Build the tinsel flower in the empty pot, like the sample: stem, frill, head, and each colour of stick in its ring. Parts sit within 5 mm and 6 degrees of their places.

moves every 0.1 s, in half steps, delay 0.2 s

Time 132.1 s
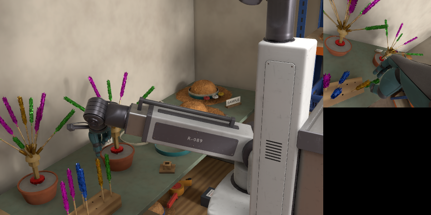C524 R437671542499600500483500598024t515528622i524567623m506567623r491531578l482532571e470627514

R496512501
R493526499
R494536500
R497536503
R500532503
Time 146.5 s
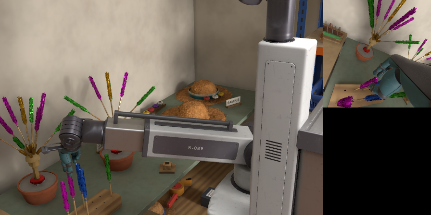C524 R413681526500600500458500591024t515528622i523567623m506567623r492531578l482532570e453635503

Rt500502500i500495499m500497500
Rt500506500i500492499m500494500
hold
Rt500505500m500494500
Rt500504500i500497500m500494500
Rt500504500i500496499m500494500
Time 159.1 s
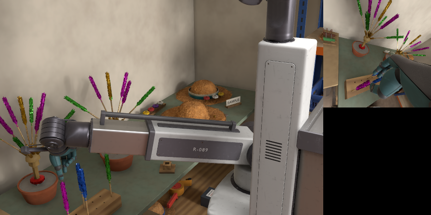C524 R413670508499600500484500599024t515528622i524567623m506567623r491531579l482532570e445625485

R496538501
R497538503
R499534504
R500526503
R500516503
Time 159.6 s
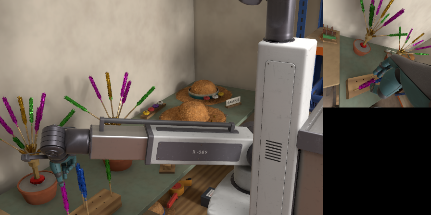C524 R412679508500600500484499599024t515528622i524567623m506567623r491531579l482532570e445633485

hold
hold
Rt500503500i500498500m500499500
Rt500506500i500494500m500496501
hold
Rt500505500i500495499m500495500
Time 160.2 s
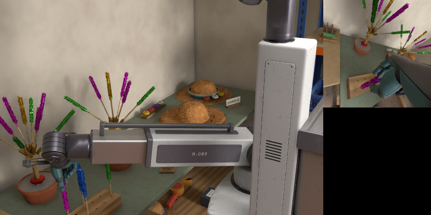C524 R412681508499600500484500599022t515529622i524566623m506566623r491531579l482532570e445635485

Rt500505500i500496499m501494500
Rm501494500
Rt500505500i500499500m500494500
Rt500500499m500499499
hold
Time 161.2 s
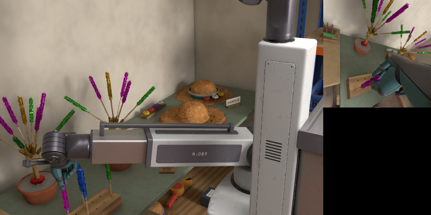C524 R412681508499600500484500599009t515534622i524556622m507559623r491531579l482532570e445635485

Rt501510497i499497499m499495498r500499496l501500497
Rt501511497i499495499l502499496
Rt500506498i499496499m500497499r500499496l502500496
Rr500499496l502499496
Rr500499496l501499496
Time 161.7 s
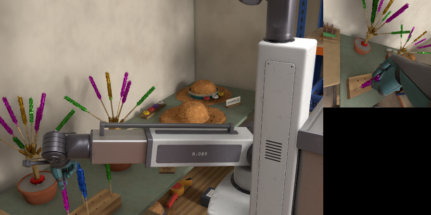C524 R412681508499600500484499599005t515537622i524556621m506558623r491531576l483531567e445635485

Ri499498499r500499496l501499496
Rr500499496
R500496503r500499496
R500480503r500499496l500501499
R500458503
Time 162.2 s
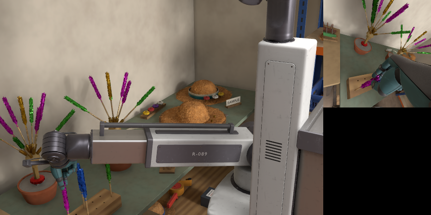C524 R412681508499600500484500599006t515536622i523555621m506558623r492529570l484530561e445634485

R500438503
R499428501
R499440501t500506498r500500497l501500500
R500458503t500507498i500497499m500496498
R500478503t500506498i500498499l500500499
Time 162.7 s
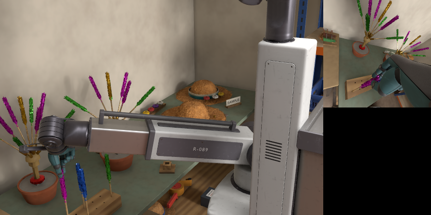C524 R412667507499600500484500599006t515536621i523555621m506558623r492528568l483531559e444622485

R500492503
Rr500501498
Rm500497499l501500501
R499496504t500505499
R499476516t500504499i499499500m500498499l501500502
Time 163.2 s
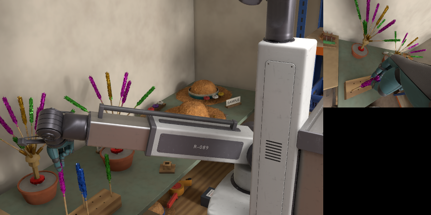C524 R412664507499600500484500599006t515536622i524555621m506558623r492529566l483531558e444620485

R498454531500504500500t499503499r499500501l500500503
R497438558500508500500r499500502l500500504
R496434585501512499500i500498500l500500504
R497436600504514499500t500503499r500501501
R500444606506514497500l501501503
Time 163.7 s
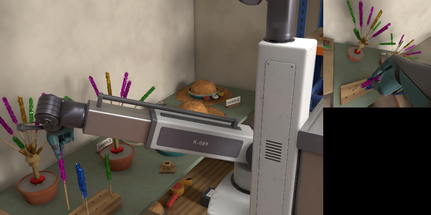C524 R411652518500600501489499599007t514536622i523556621m506559623r492529569l483531561e442610493

R505448607508514497500i500499500r500500501
R510448607510514496500t500502500m500498500
R516448604513514493500l500500502
R520448603514514491500t500502499l500500502
R523446600517512491500m500498499r500501500l500500502
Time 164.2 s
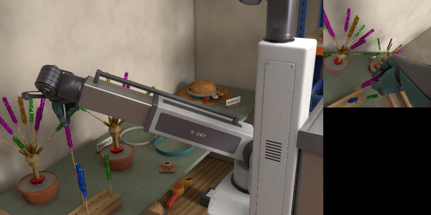C524 R414636548505600508502492600007t514535622i524555621m506559623r492530572l483531563e438599513

R526444600517512491500
R529444600518512490500
R529444600517512488500
R527446599517512488500
R524448601515514490500
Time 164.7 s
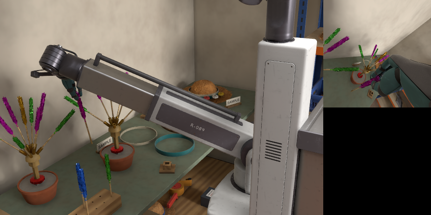C524 R421623572514597520511478597007t514535622i524555621m506559623r492531572l482531565e437590530

R522454601515514490500
R517464594513514490500
R508482575511510491500
R501498554508508494500
R498506528t501502500r500499500l501500502
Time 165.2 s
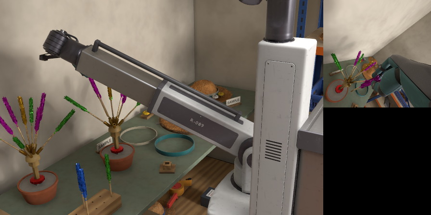C524 R426612596526592528519467592007t514535622i524555621m506559623r492531572l482531565e433585548

hold
hold
R501500501
hold
hold
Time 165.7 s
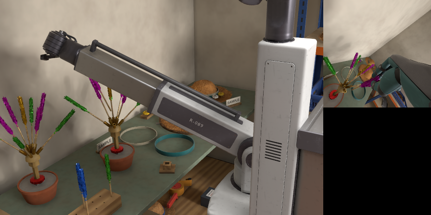C524 R426613599527592530521464591007t515535622i524555621m506559623r492530574l483531566e432587550

R493516516
R484534529
R477548541
R475552543
R484546534
R495536523
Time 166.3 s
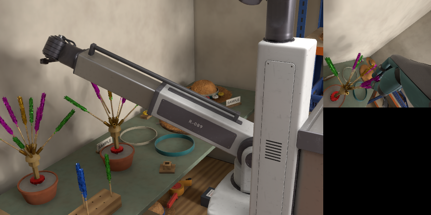C524 R423620605528592529521465591007t515535622i524555621m506559623r492530574l483531566e428594556

R503526514
R506522511
R506526511
R509532511
R510534513
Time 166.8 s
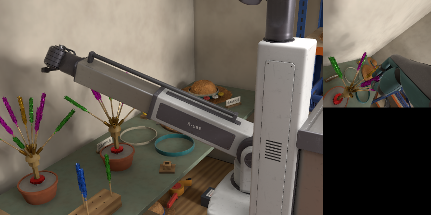C524 R422629609527592530521464591007t515535622i524555621m506559623r492530574l483531566e428601560

R510532513
R506520508
R501508504
hold
hold
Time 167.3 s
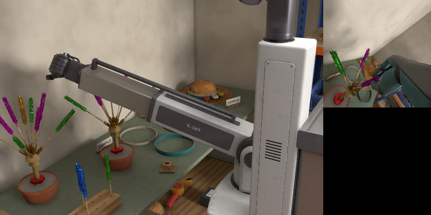C524 R424636611527592530521464591007t515535622i524555621m506558623r492530574l483531566e430606561

Ri500501500
Rt500501500i500501500m500499500r500500499
Rt500499500m500501500r500499500l501500500
Rr500499500l499500500
Rt500499500m500501500r500500499l499500500
Rt500499500i500501500m500501500r500501500l500500501
Rt500497500i500503501m500503500l501500500
Rm500503500
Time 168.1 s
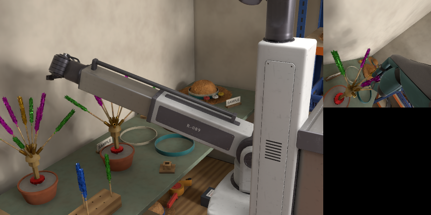C524 R424636611527592530521464591010t514533622i524557622m506560623r492530574l482531566e430606561

Rt500499500i500505501m500502500r500500501l500501502
Rr499501502
R500498503t501502500r499501503
R496482496t501498500i500504500m500503500l500501502
R491462489t500496500i500505500m500505500l500501502
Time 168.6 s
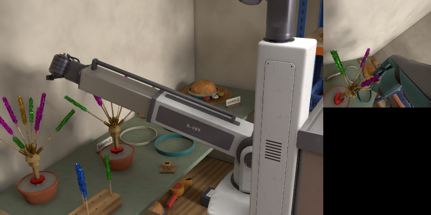C524 R423636611527592529521464591015t515532622i524562623m506562623r491531577l482532568e430606561

R490454479499500501500i500504500r500500501l500501502
R494462472497498503500
R506488453493496504500
R520520433490494507500l500500501
R530548420487494510500
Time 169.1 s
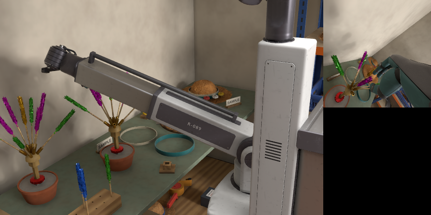C524 R422628604525593528520467592024t515528622i524566623m506567623r491531578l482532569e430598555

R535562417486492512500
R537568419485492510500
R537568419485492510500
R535566417485494510500
R535564415485494510500
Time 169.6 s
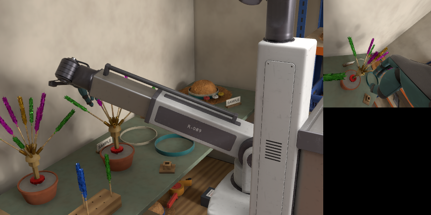C524 R430643582514597519516479597024t515528622i524567623m506567623r491531578l482532570e445608539

R534562413483494509500
R535562415483492509500
R534564422485492510500
R531566430485492510500
R523558450487494507500
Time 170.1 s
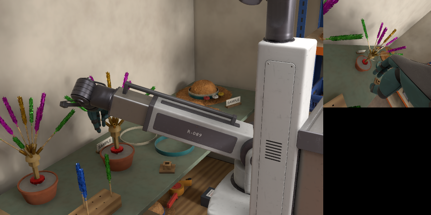C524 R440662557503600506510494599024t515528622i524567623m506567623r491531578l482532570e461619524

R514548471490498504500
R506530491
hold
hold
hold
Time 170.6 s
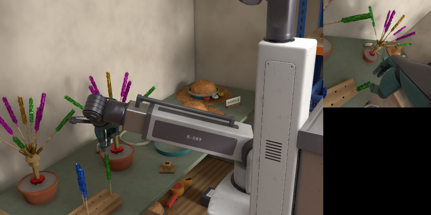C524 R442671551500600500508500600024t515528622i524567623m506567623r491531578l482532570e468627519

R501514501
R501528501
R501538501
R499536501
R500534503
R500526503
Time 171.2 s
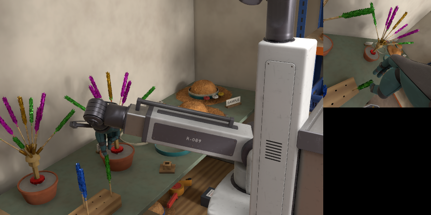C524 R443676550500600500508500600024t515528622i524567623m506567623r491531578l482532570e468632519

R500516503
hold
hold
Rt500503500i500499500m500498500
Rt500506500i500496500m500495500
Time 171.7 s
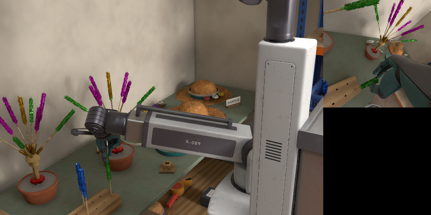C524 R443681550500600500508500600024t515528622i524566623m506567623r491531578l482532570e468635519

Rm500495500
Rt500506500i500495500m500495500
Rt500505500i500495499m500495500
Rt500504500i500495499m500495500
Rt500505500i500496499m500495500
Rt500500499i500503501m500495500
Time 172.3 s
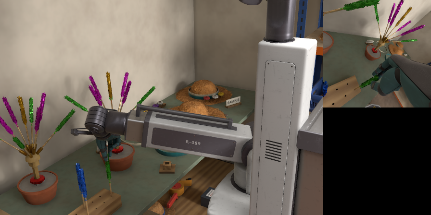C524 R443681550500600500508500600010t515536622i524560622m506560623r491531578l482532570e468635519

Rt501504498i499501500m500499499
R500500503t501509497i499498500m500497498r500499497l501500499
Rt501508497i499498499m500499498r500499496l502499496
Ri500497500m500497499r500499496
Rr500499496l501499496
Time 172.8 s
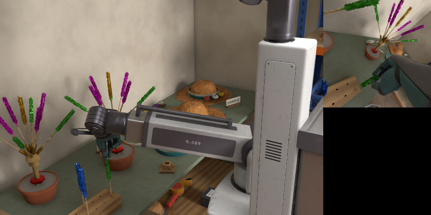C524 R443681550500600500508500600006t515538622i524561623m506557623r491531577l482532569e468635519

Rr500499496l501499496
Rr500499496
R500496503r500499496l501500497
R500482506r500499496l501500497
R500462506
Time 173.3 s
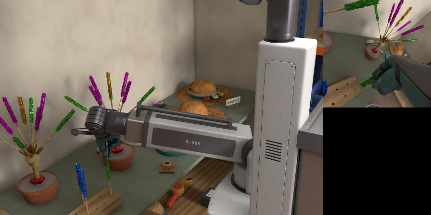C524 R443681550500600500508500600006t515538622i524561623m507557623r492529571l483530562e468635519

R500442506t500507498i499496499m499497498r500500496
R500428503500498500500
R500436503t500508498r500500497l500501499
R500454503t501509497i499495499m500497499r500500497
R500476503t501509497i499494499r500500496l500500499
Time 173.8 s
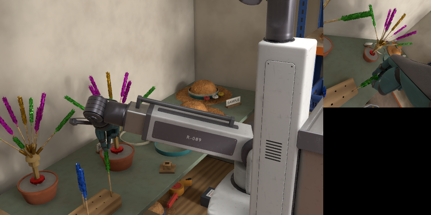C524 R443666551500600500508500600005t515538622i524561623m506556622r492529568l483531559e468623519

R500492503m500497499l501500499
Rt501509497m500496499r500500497
Rm500497499
hold
hold
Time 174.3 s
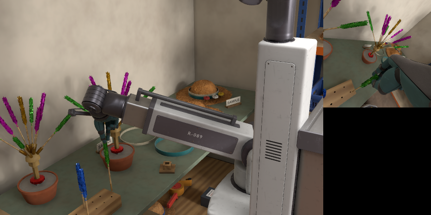C524 R443663551500600500508500600004t514539622i524560622m506555622r492529565l483531557e468621519

R504478507504502501500t501507497i499495499m500499499
R510454510511506505500t501506498i499496499l500500501
R519446515521510510500t501505498i499497499m501500500r500501499l500500502
R524450521528514511500t501504499r500501501l500500504
R524454526533516512500t501503499m500501500r499501502l501500505
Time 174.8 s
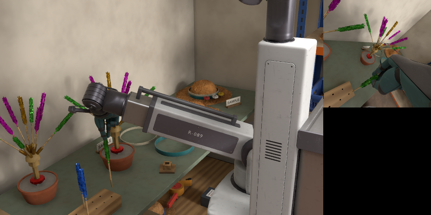C524 R444657552498600506511494599004t514539622i524561623m506555622r492529565l483531557e470617518

R520456531534520511500i499497499r499500503l501500505
R520452534534522511500t500503499m500501500r499500503
R520448534534522511500i499498500l500500504
R526446531533518512500r500500501
R529448528534516514500r500500501
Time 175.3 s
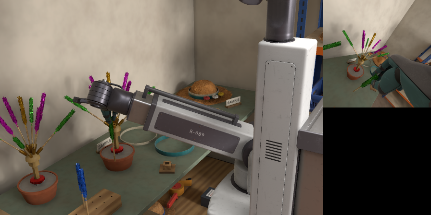C524 R450644560491593535528468591006t515538622i524561623m506556622r492529570l483531562e473616514

R532456528534514514500l501501502
R526468528533512512500
R516488529527508509500l501501502
R503502528519504507500
R498504520509502503500
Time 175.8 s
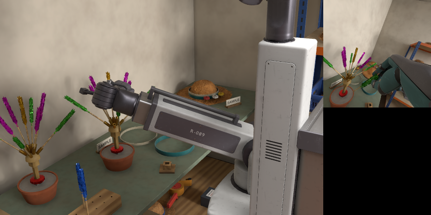C524 R457632567487578562544448574006t515538622i524561623m506556622r492530572l483531564e478619513

hold
hold
hold
hold
hold
hold
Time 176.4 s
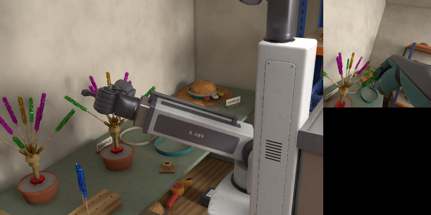C524 R457633570487574566545445570006t515538622i524561623m506556622r492530572l483531565e477621514

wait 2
R489508520
R475516540
R464522554
R461524557
R471522547
R484520534501500501500
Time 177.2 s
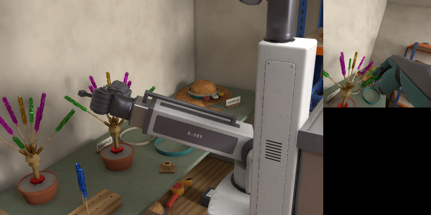C524 R451637579487574566546445570006t515538622i524561623m506556622r492530572l483531565e471624522

R493518524
R495518520
R496520521
R495526526
R495528528
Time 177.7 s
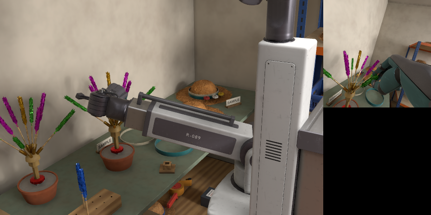C524 R448642586487573567546445569006t515538622i524561623m506556622r492530572l483531565e469628527

R495526526
R497516517
hold
hold
hold
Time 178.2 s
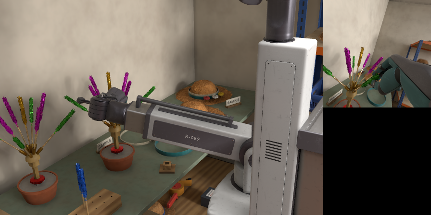C524 R447647590487573567546445570007t514537622i524561623m506557622r492530573l482531565e468632531

Rt501502499i500498499r500501500l500500501
Rt500501500i500499500r500501500
Rt500499500i500501500m500501500r500500499l501500500
Rr500499499l501500500
Rt500499500i500502500m500502500
R500502503t500499500m500502500
Rt500497500i500503500m500503500
Rt500496500i500502500m500503500r500500501l500501502
Rt501497500i500501500m500503500r500501503
Ri500498500l500501502
R500496500t501498500i500499500m500503501r499501503l500501502
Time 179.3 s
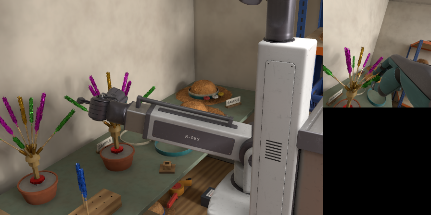C524 R447647590487573567546445570016t514533622i524565623m506561622r492530574l482531566e468632530

R503482489t500495500i500503500m500505501l500501502
R505466474t500492500i500507500m500508500r500501502l500501502
R512452464t500490500i500510500m500510500l500500503
R521440464t500489500i500511500m500511500l500500503
R536428468t500490500i500510499m500510500l500500501
